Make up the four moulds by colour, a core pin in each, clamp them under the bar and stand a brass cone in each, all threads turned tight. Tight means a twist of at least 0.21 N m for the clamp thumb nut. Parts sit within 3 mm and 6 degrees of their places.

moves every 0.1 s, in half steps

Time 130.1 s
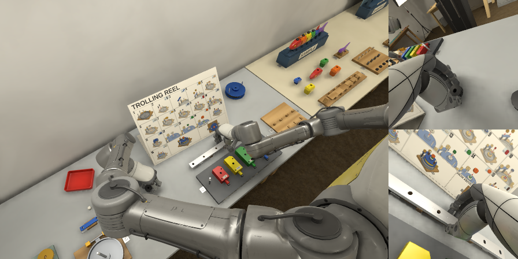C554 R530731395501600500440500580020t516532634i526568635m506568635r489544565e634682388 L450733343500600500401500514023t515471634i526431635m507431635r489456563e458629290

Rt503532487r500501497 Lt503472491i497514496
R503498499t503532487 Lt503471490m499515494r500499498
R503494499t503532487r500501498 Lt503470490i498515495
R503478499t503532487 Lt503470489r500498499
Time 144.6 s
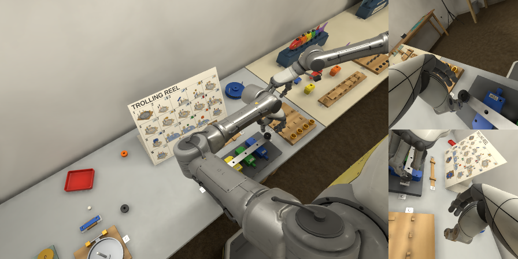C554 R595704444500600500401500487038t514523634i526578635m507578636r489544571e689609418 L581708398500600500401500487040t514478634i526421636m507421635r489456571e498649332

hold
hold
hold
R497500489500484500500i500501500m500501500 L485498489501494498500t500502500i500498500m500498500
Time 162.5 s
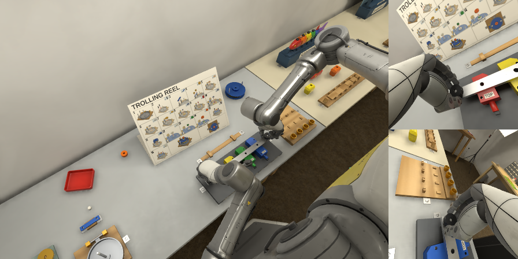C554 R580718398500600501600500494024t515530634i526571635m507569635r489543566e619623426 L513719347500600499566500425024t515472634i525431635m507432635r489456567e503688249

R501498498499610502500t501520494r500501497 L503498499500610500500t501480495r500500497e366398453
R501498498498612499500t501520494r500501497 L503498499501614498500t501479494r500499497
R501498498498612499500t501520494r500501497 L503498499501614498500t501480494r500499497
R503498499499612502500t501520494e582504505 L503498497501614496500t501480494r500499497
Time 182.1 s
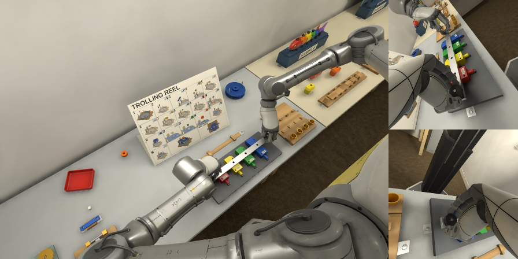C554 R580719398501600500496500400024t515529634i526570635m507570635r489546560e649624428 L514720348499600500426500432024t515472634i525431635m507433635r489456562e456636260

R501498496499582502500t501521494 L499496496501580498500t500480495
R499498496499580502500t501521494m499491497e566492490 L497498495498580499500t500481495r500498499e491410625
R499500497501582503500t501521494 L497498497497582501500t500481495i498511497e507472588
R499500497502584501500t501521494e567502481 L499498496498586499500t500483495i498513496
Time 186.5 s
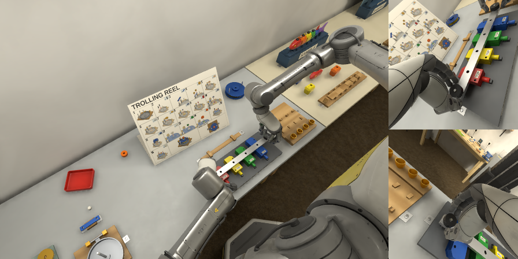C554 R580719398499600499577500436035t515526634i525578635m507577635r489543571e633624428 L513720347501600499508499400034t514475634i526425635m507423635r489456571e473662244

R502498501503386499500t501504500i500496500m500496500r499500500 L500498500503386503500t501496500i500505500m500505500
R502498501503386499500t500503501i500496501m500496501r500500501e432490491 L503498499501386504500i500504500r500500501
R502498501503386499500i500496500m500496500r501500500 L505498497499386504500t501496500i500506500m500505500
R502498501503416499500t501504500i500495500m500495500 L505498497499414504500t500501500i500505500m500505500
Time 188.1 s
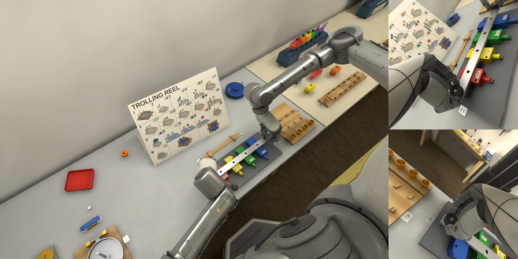C554 R580720398500600501562500421023t515531634i526570635m508571635r490544562e632624428 L513720348499600499487499401022t515472634i525432636m508434634r489456563e474664243

R501498496500604500500t505541481r499501498 L506498496501606496500t504459482
R501498496499602502500t505541481r499502499 L504498495499602496500t504459483r500499498
R501498496499598502500t505541481e585496496 L504498495499598497500t504460483
R501496496499594502500t505541481 L502498494499594497500t504460483r500499499
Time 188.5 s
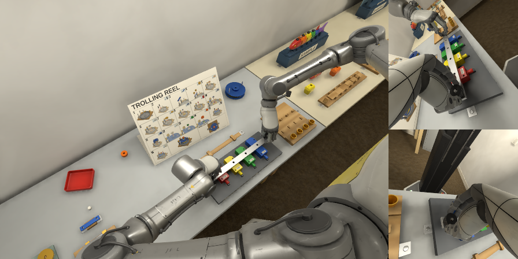C554 R580720398501600501491501400023t515531634i526570635m508570635r489546560e650624428 L514720348499600500423500436023t515472634i524432635m508433634r489455561e456635261

R499496496499590502500t505541481 L497498495498590499500t504459483m498518492r499499499e476384639
R499498496501590503500t505541481 L497498495497588501500t504460483
R499498497501592503500t505541481 L500498494498592499500t503461483i497525490m498519491
R497498495501592503500t505541481e586524469 L499498496498594499500t503461483
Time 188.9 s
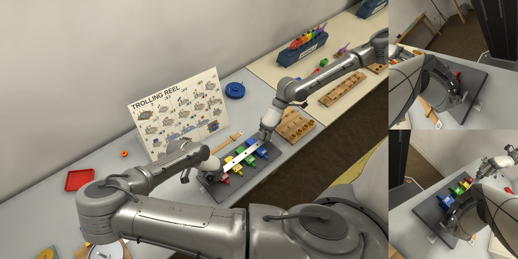C554 R581720398502600500430501429023t515532634i526570635m508571635r489546561e667623425 L514720347500600501400500498022t515471634i524431636m506433635r488454560e454619285

R497498495501592503500t505541481e594564448 L499498496498594499500t503461483i498526490
R496498494501590504500t505541481 L499498496497594501500t503461483
R496498494501594503500t505542481m498481492 L497498495497596501500t502461483
R496498494501600503500t505542481 L497498495499600502500t502464485i495523491m500517492e539500588
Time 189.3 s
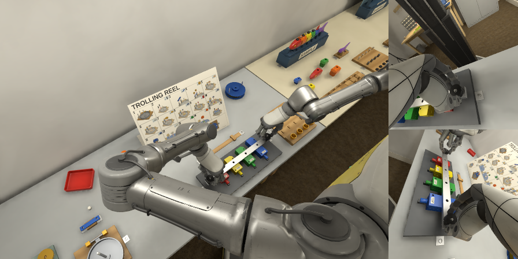C554 R581720398502600499401501490023t515531634i526570635m507570635r489546561e686640411 L514720347501600500423500564022t515471634i528432636m506433635r488454560e460621301

R495496496503596503500t505542480i497482493 L496498494499596502500t500470489i495519493m500513494
R497496497503582503500t505542480 L495498496499582502500t501466487i496521492m500515493
R495496496504572501500t505542480 L495498496499570502500t502462485i497524491m499517492
R494496498504568499500t505542480 L495498496499566502500t502460483i496524490m499518491
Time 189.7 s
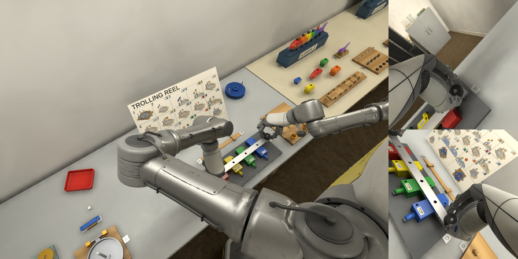C554 R581720398500600499412500547023t515531634i527569635m507570635r489546561e692663391 L514720347500600500472500596021t515471634i528433636m505434635r488454560e467621314

R494496498503566499500t505542480 L497498497499566502500t502461482e528490545
R494496498502566501500t505542480 L496498499502566501500t502461483
R496496499502568501500t505542480 L496498499502566501500t502461483
R496496499503568499500t505542480 L497498497502566501500t502461483
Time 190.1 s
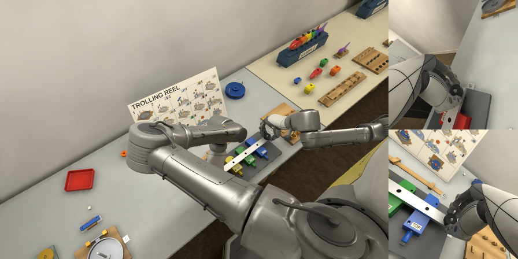C554 R581720398499600499444501583022t515531634i527569635m507570635r489546561e684679375 L514720347500600500519500598021t515471634i527432636m504435635r488454560e472619322

R494496498503552499500t505542480 L496498499499552502500t502461483i495524490
R494496498503526499500t505542480 L496498499500528500500t501461483m502516492
R496496499503510499500t505542480 L496498499502510501500t501461483
Rt505542480 Lt501461483
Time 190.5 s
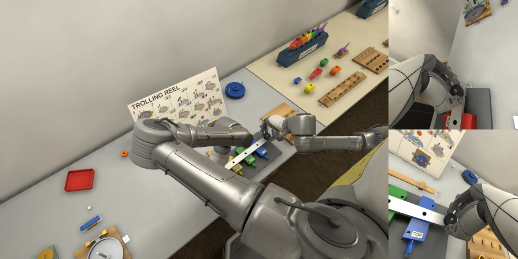C554 R581720398499600499459500591022t515531634i527569635m507570635r489546561e678686369 L514720347500600499536500593021t515471634i527432636m506435635r488454560e474619325

Rt505542480 Lt501461483
Rt502523493i497491497m499491496 Lt501461483m500516492
R494496500501500498500t500500501i500500501m500499500 Lt501461483
Rt500499500i500501500m500501500 Lt501461483
Lt501461483
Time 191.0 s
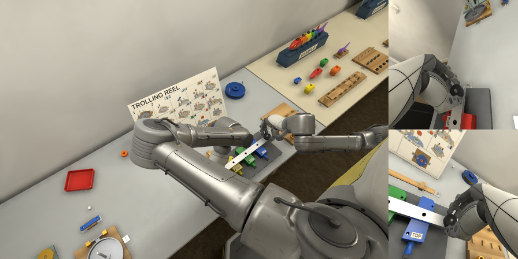C554 R581720398500600499459500591027t515527635i527570635m507570635r489546561e677686369 L514720347500600499535501594021t515471634i527432636m506435635r488454560e474619325

R497498497502498501500t500502499i500501500m500501500 Lt501461483
Rt500501499i500502500m500502500 Lt501461483
R497498497501476498500t500498499i500505500m500505500 Lt500461483
R497498497501438498500t499494499i499509500m500508500r500498505e551442563 Lt500461483i495525490
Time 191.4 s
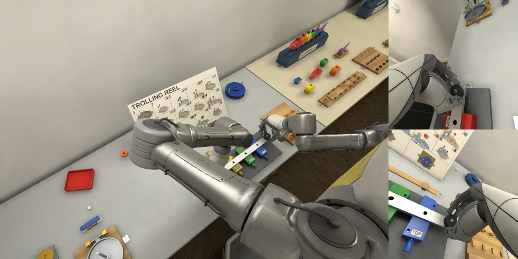C554 R580720398500600500447500585033t514525634i527574635m507574635r489546561e679684371 L514720347500600499535500594021t515471634i527432636m506435635r488454560e474619325

R499498497500410500500i499507500r500499506 Lt500460483
R501498498500398500500t500497500i499503500m500503500r500499506 Lt500460483
R499498497497392501500t500502500i499498500m500498500r500499506 Lt500461483i495525489
R499498496497392501500t500503500e508356626 Lt500461483
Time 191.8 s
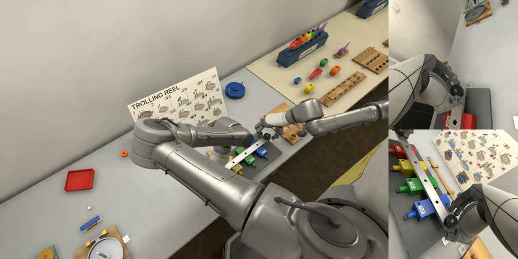C554 R580720398501600501403500525039t514523634i526578635m507578635r489544569e691663392 L514720347500600499535501594021t515471634i528432636m506435635r488454560e474619325

R499496497497394501500t501503500r501499503 Lt500461483
R501496498498396499500t501504500i500496500m500495500 Lt500461483
R502496501498400499500i500496500r500500501 Lt500461483
R501496503498406499500t500499500i500496500m500495500e400378588 Lt500461483
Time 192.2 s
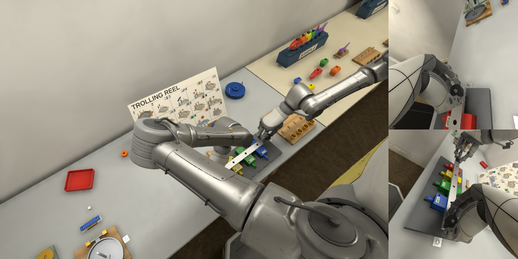C554 R580720398500600501412501452031t514526634i526574635m507573635r489543571e680633417 L514720347500600499535501594021t515471634i529433635m506435635r488454560e474619325

R499494504498416499500i500496500m500495500 Lt500461483
R499494497498446499500i500496500m500495500 Lt500461483m500515493
R499494496i500498500m499500500 Lt500461483
Rt501510499i499496499m500497499r500500499 Lt500460483
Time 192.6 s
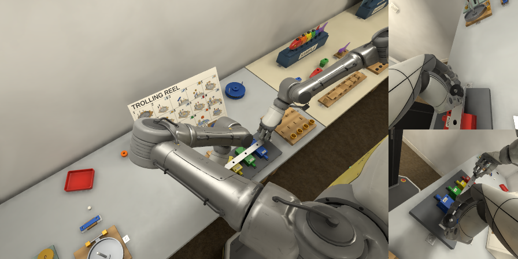C554 R580720398500600500432500427030t514524634i526571635m506570635r489544571e668621424 L514720347500600499535501594021t515471634i529433635m506435635r488454560e474619325

Rt502525494i498490497m500490496r500500497 Lt500460483
Rt504537487i497482494m499483492r500500497 Lt500461483i493525489
R499498497500504500500t504538484i497480492m499481490r500500497 Lt500461483
R499498497500526500500t504539483i497478492m499479490r500500497 Lt500461482
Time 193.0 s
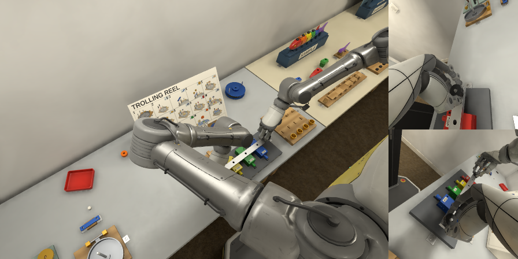C554 R580720398500600500429500429023t515530633i525570635m507568635r489544568e668621424 L514720347500600499536501593019t515471634i533437634m506434635r488454560e474619325

R499498496500548500500t504539483r500500497 Lt500460483m500516492
R499498496500560500500t504539483r500500497 Lt501460483
R499498497500564500500t504540482r500501497 Lt501460483i488522490
R499498497501564503500t504540482i497481493r500501497 Lt501460482i488522489
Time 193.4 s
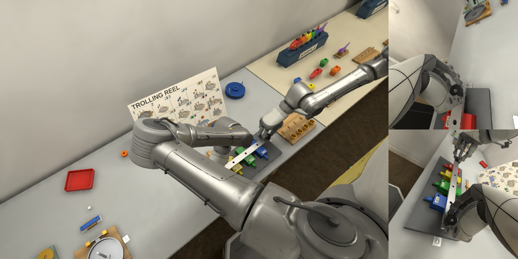C554 R580720398501600500406501465023t515529634i525568635m507569635r489544564e679630418 L514720347500600499536501593019t515471634i533437634m505434635r488454560e474619325

R498498499501560503500t504540482r500501497 Lt501460482i488523489m501517492
R498498499501540503500t504541482 Lt501460483
Rt504541482m498478490r500501498 Lt501460483m501517492
Rt504541482i497482493 Lt501460482i493525488m501516492
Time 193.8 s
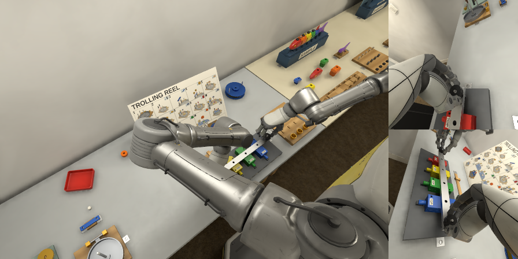C554 R580720398500600500401500486023t515529634i525567635m506568635r489545561e687640410 L514720347500600499537501593021t515471634i527434635m505434635r488454560e474619325

R498498499500504500500t504541482r500502499 Lt501460482
Rt504541482 L498498499t501460483i491525488m501517492
Rt503531489i497486495m500484493 Lt500470489i487521490m500513494
Rt501511497i499495499m500495498r500499500 Lt500489497i495506498m500505498
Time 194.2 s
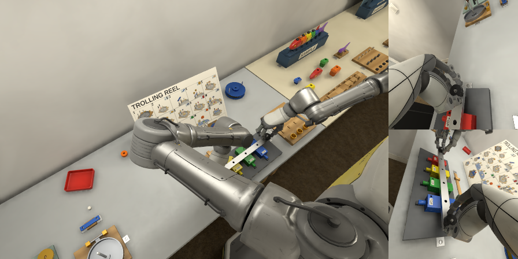C554 R580720398500600500401500487023t515529634i526568635m505568635r489547560e687641410 L514720347500600499536501593019t515471634i534438634m505434635r488454560e474619325

Rt500499500i500501500m500501500 Lt500501500i500499500m500499500
hold
Ri499501500m500501500 Li501499500m501499500
Rt500500499m500501500 Lt500500499m500500499
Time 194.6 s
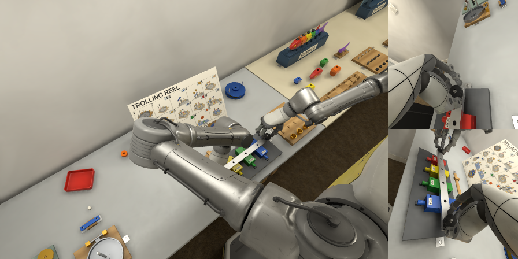C554 R580720398500600500401500487027t515526634i526570635m505569635r489546560e687641409 L513719347500600499537501593024t515474634i534436634m505431636r488454560e474619325

Rt500498500i500503500m500503500 Lt500501499i499495500m500498499r500501502
Rt499496500i500507500m500507500r500499503 Lt499504500i498490500m501493499r500502505
Rt499494500i500511500m501509500r500498506 Lt499506501i495487501m502489500r501501506
Rt499496500i500507500r500498508 Li497490501m502490500r501501506
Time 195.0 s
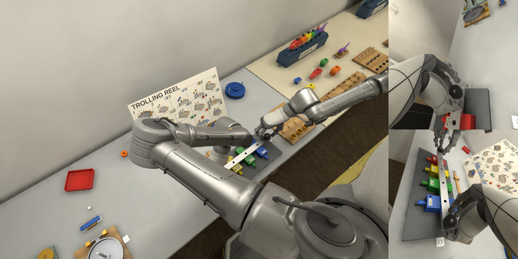C554 R580720398500600500401500488041t514521634i526579635m506577635r489544565e688641409 L513719347500600500537500593039t514479634i530424635m506422635r489455565e474618325

Rt500499500m501504500r500499506 Lt500501501i496494501m501495501r500501506
Rr500500505 Lt500499500i496498500m500499500
Lm500501500
Rm501500500 Lr500500501
hold
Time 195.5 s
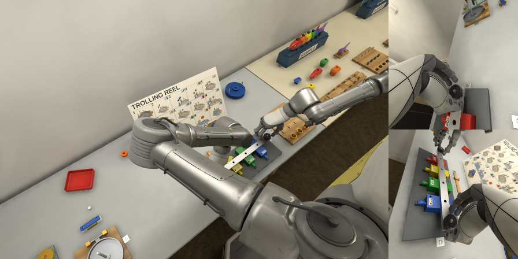C554 R580720398500600500401500488042t514521634i526580635m507580635r489544571e688641409 L514719347500600500537500593041t514478634i526421635m507420635r489456571e474618325

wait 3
R501496498
L499498497
hold
hold
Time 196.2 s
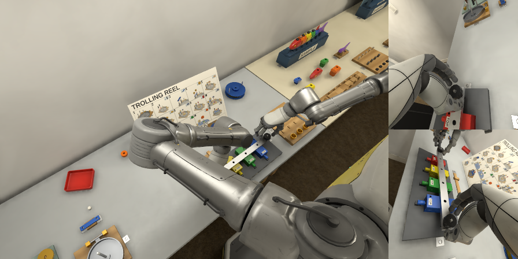C554 R580719398500600500401500488042t514521634i526580635m507580635r489544571e688641409 L513719347500600500537500593041t514478634i526421635m507420635r489456571e473618325

R499484497 L501498496500468500500t500499500i500501500m500501500
R503470497t500501500i500499500m500498500 L501500496500436500500t500494499i500502500m500502500e484506478
R523460499500506500500t500503500 L499500497500424500500t500499500i500501500m500501500
R551460504500512500500t501512498i499494499m500495498r500500498 L499500497500422500500t500497500i500503500m500504500
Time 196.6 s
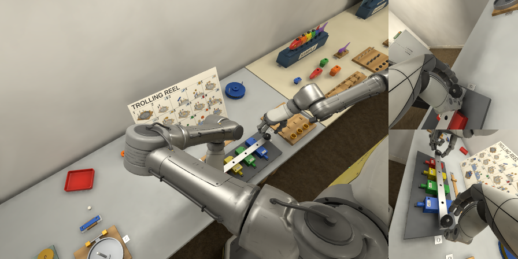C554 R584713399500600500400500490039t514523634i526579635m507578635r489544571e690637409 L513720347499600500493500600037t514475634i526422635m507422635r489456571e471619321

R581474509500518500500t500501500i500499500m500499500r500500501 L501498496501420498500t500497500i500504500m500505500
R601490511500522500500t500506499i499497499m500497499r500500499 L501498496501426498500i500504500e472506455
R609498514501524498500t499495501i500502501m500502501r500500501 L501498498501454498500t501497500i500504500m500505500
R603504514501522498500 L501498498t500497500i500504500m500505500
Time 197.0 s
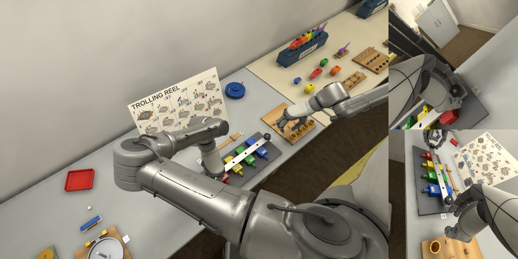C554 R605711402500600500400500507034t515527634i525577635m507576635r489544571e708625400 L514719347500600500452500588029t515473634i526427635m507428635r489456571e465621312

R579526510500518500500 L499498497500498500500t500502500i500504500m500505500
R549546505500512500500 L499500497i500504500m500502500
R521548500 Li500505500m500499500
R504536499 Lt501491498i499503499m500504498
